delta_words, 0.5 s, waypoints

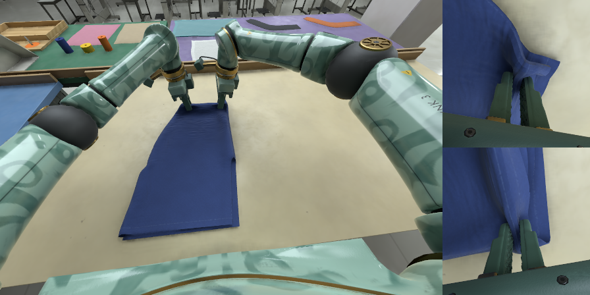R -3 384 446, -14 99 1, -9 -2 100, 11. L -124 384 436, 13 99 4, -11 -2 99, 11. Base. Head -6 57. Camera 420, 0 84 54, 100 0 0

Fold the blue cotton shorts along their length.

R right 2 up 31 near 12 tipaway 3 cw 1 close 9 L up 31 near 11 tipaway 3 ccw 1 close 9 B500500500
